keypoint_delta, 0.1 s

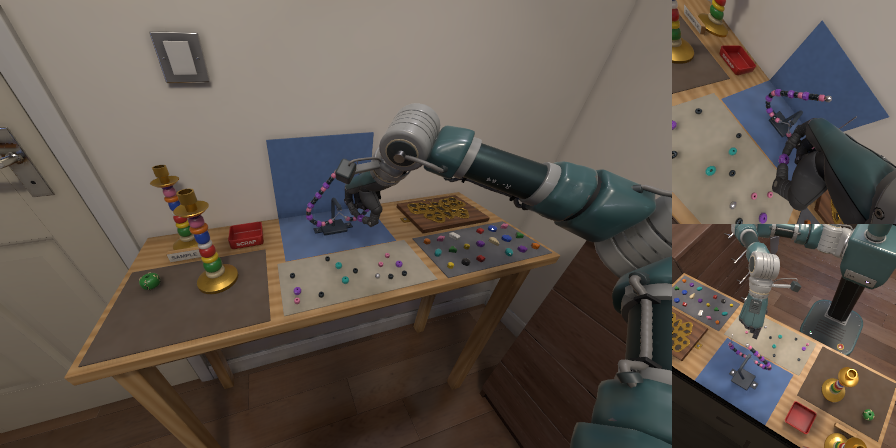R 57 288 444, 10 99 2, -52 3 85, 4, tips 17 33 106, 19 60 108, 6 44 65, -10 41 58, -21 40 53. Base. Head -18 33. Camera 401, 0 55 83, 100 0 0

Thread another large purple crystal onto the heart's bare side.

R498445505509497506514498498t500503498i501496498m500500501r499501499l500500500 B500500500
